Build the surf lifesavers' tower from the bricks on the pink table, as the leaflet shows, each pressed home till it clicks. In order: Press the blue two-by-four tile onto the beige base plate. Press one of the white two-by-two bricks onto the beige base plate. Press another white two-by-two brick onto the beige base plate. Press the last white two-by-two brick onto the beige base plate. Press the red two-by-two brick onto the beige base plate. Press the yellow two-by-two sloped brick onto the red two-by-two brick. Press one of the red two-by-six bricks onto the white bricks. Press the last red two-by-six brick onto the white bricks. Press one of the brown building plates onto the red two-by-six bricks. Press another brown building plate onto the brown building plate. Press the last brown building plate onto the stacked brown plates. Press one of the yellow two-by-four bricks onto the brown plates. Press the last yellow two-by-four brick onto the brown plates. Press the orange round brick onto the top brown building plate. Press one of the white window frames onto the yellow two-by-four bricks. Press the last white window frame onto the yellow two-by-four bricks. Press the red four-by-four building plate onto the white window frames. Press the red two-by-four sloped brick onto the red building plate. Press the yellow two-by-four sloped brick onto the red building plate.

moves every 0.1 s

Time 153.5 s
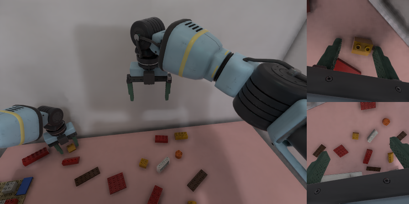C540 R496583354500600500600500504110e553542303 L402658351500600500579500561052e392567283

L500500500500500500460
L500500500500500500462
hold
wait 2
L500497500
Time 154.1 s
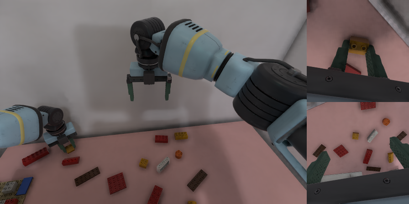C540 R496583354500600500600500504110e553542303 L402658351500600500579500561030e392567283

L499492499
L497484495500497500500e489486496
L495478489500494500500e481480491
L489477476500487500500e470477482
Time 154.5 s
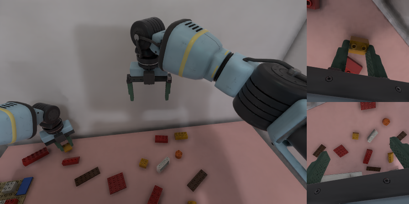C540 R496583354500600500600500504110e552542303 L400652349499600500577500564030e387562281

L483480463499481500500
L478486453499476499500
L475493447499472499500
L474498444500470500500
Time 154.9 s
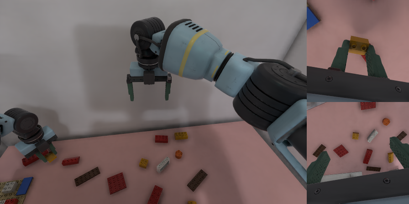C540 R496583354500600500600500504110e553542303 L393646334500600500556501583030e371555266

L474498443500469500500
L474499443499470500500e473494448
L474501445499471500500e478495448
L477504451500474500500e484498453
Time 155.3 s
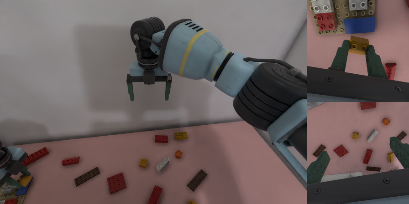C540 R496583354500600500600500504110e553542303 L381645306499600500509500600030e358552243

L480507459500478500500
L487508473500485500500
L493507485499491500500
L497504494
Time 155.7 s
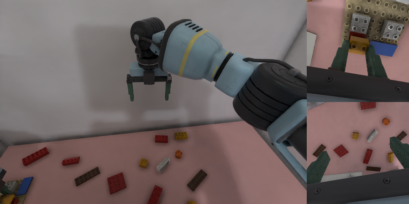C540 R496583354500600500600500504110e553542303 L375648294499600500486500599030e355553231

hold
hold
hold
L500505500
L500509500501501499500
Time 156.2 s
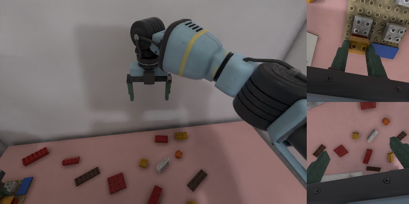C540 R496583354500600500600500504110e553542303 L374648293499600499484501599030e355553231

L500507501
L499502502
L499501501
L499501498
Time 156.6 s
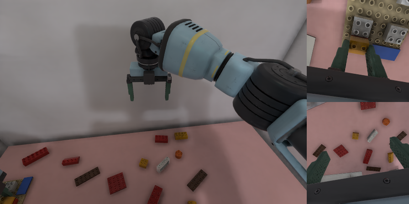C540 R496583354500600500600500504110e552542303 L374651294500600500485500599030e355553232

L501501498
L503501498
L502501501
L499502503
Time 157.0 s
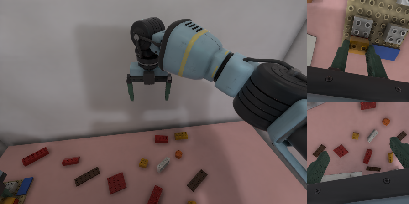C540 R496583354500600500600500504110e553542303 L375651293500600500485500599030e355553231

L498508503
L499514502
L499513501
L499511500
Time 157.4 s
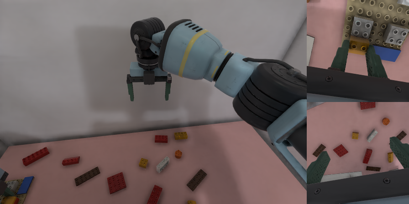C539 R496583354500600500600500504110e552543304 L374652295500600500485500599031e355554234

L499507500500500500500
L499502500
L499501500
hold
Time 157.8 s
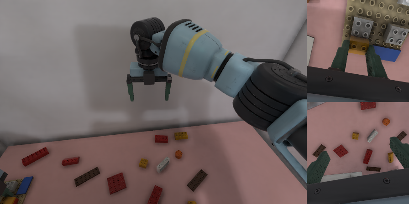C540 R496583354500600500600500504110e553542303 L374651294500600500485500599030e356553232

L500501500
hold
L500501500500500500527
L500500500
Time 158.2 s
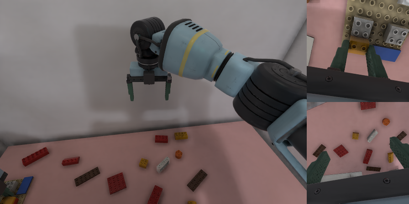C540 R496583354500600500600500504110e552542303 L374651294500600500485500599031e356554232

hold
hold
L500499500
L500497500
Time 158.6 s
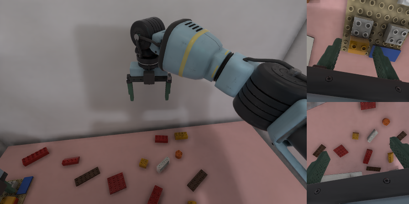C540 R496583354500600500600500504110e553542303 L374651294500600500485500599057e356553232

L501492500
L502485500500501500500
L506479500500503500500
L516476500500508500500
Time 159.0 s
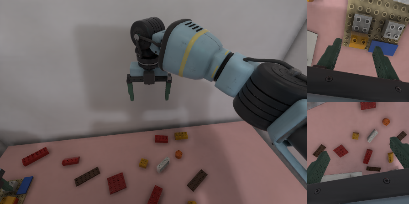C540 R496583354500600500600500504110e553542303 L375645294500600500487500599057e355552230

L529477501500514500500
L543483502500520500500
L553491502499525500500e505498525
L559498502499529500500e508497535
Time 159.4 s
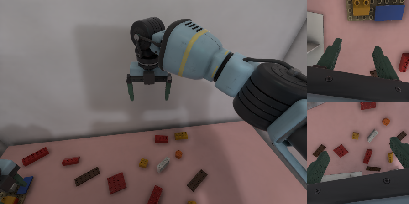C540 R496583354500600500600500504110e553542303 L392638295500600500515500599057e356551234

L561502502500530500500e512499541
L561505501500530500500e516500545
L562506501500530500500
L562506502500530500500
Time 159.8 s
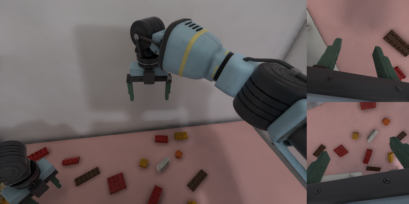C540 R496583354500600500600500504110e553542303 L419639295499600500557500582057e363551253

L561505502500529499500
L562505502500530499500e537505550
L562505502500530500500e542504549
L562506502500530500500e546507545
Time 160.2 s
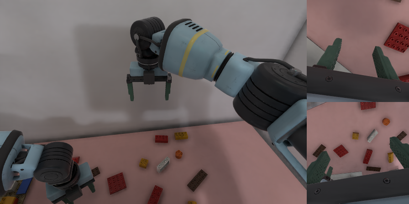C540 R496583354500600500600500504110e553542303 L442641296500600500584500555057e378554275

L562505502500530499500e550508540
L561506501500529500500e553506536
L561505501500529500500e556505532
L562505501500530500500e559506527
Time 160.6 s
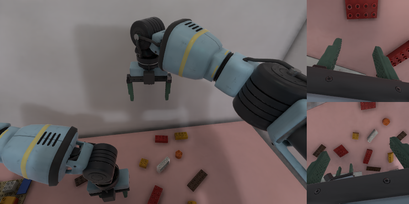C540 R496583354500600500600500504110e553542303 L468644297499600500599501513057e402557291

L561506502500529499500e557507521
L555506502500527499500e553507514
L548508501500524500500e547509509
L535507501501517500500e535507504
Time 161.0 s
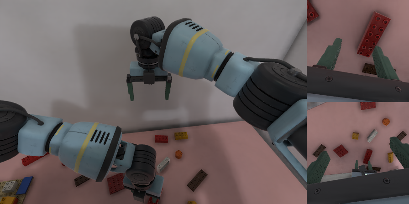C540 R496583354500600500600500504110e553542303 L495647297500600500595500468057e425560298

L522507500501510499500e522506501
L510503501500505499500
hold
L500500500
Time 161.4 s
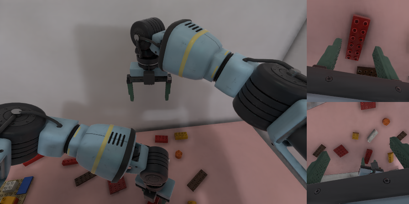C540 R496583354500600500600500504110e553542303 L501649297500600500591500458057e431562298

hold
L500501500
L498505500
L497510500
L497515500500501500500
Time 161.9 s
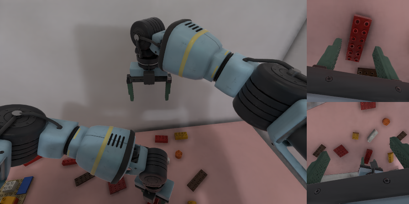C540 R496583354500600500600500504110e552542303 L501650297500600500591500458057e430563298

L498518500
L499516500
L500510500
L501505500
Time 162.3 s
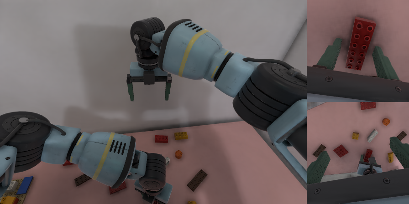C540 R496583354500600500600500504110e553542303 L500657297500600500591500458057e431567297

hold
L500500500
hold
L499499501500500500460
L500500500500500500460
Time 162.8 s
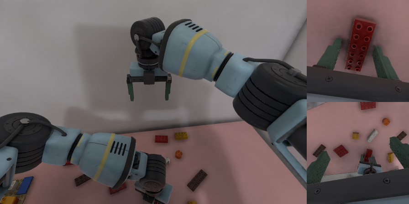C540 R496583354500600500600500504110e553542303 L500658297500600500591500458057e431567297

L500500500500500500460
L500500500500500500460
L500500500500500500469
L500500500
hold
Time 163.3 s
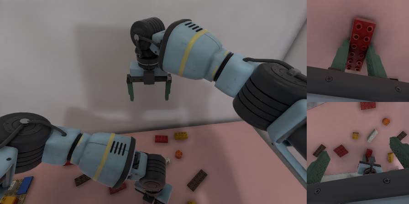C540 R496583354500600500600500504110e553542303 L500658297500600500591500458030e431567297

L500497500
L499493500
L492489500500501500500
L483487499500503500500e484486502
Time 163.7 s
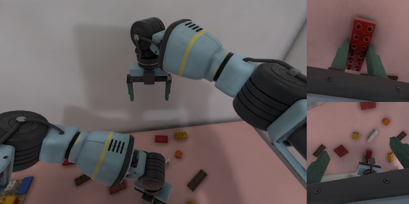C540 R496583354500600500600500504110e552542303 L499655297500600500590500457030e429566297

L469487498500506500500e472483500
L457489498500509500500e461483495
L447491498500511500500e452483490
L442493498500511501500e449483486
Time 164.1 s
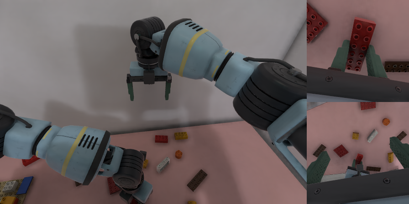C540 R496583354500600500600500504110e553542303 L482650297501600500584500446030e413558295

L439495497499512501500e448485481
L440494498500512501500e449483477
L441494497500512500500e448488471
L440494497500512500500e447496463
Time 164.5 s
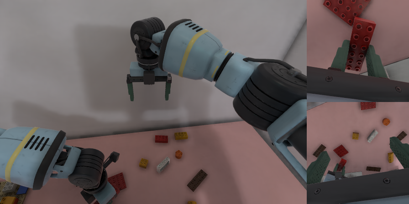C540 R496583354500600500600500504110e553542303 L456647295500600500574500432030e391552285

L439494497500511500500e446502454
L439494497500511501500e452500452
L439495497500512501500e458499450
L440494497500513501500e463500448
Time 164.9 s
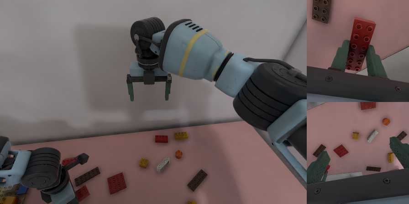C540 R496583354500600500600500504110e553542303 L430645294500600500561500421030e370552265

L440493497500512501500
L439494497500512501500
L441494498500512500500
L441495497500512500500
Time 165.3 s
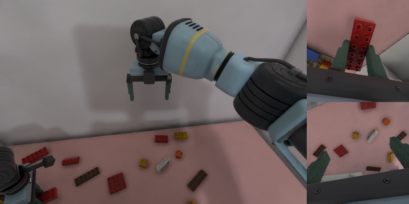C540 R496583354500600500600500504110e553542303 L408642293500600500548500412030e358551243

L440496498500512501500
L440498498500512501500
L440499497500512501500
L441501497500512500500
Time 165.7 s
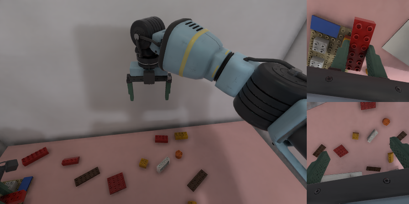C540 R496583354500600500600500504110e553542303 L379641292500600500530500405030e355551227

L447503497500511500500
L455505498500509501500
L470505499501506501500
L484504500500504501500
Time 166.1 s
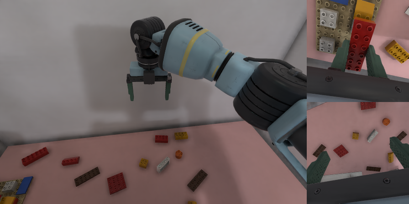C540 R496583354500600500600500504110e553542303 L360642291500600500517500401030e354552222

L494502500
L498501500
hold
hold
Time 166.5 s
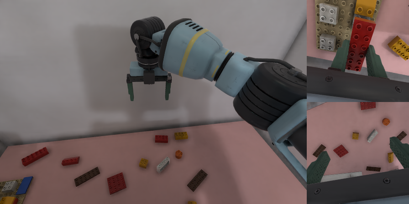C540 R496583354500600500600500504110e553542303 L358643291499600500515500401030e354552223

L500502500
L499504501
L499510501
L500515500
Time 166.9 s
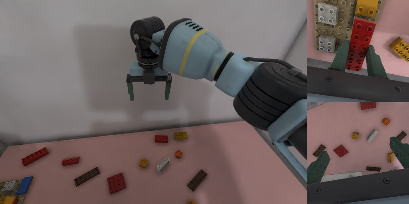C540 R496583354500600500600500504110e553542303 L358645291499600499515500401030e354552224

L501514500
L501509500
L502505499
L503503499
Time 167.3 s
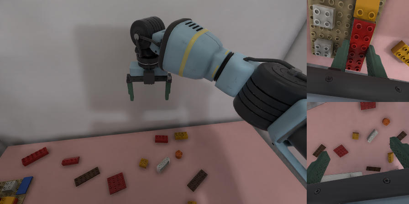C540 R496583354500600500600500504110e553542303 L359650291499600500515500401030e355553226

L502501501
L499501503
L499501501
L500503498499499500500
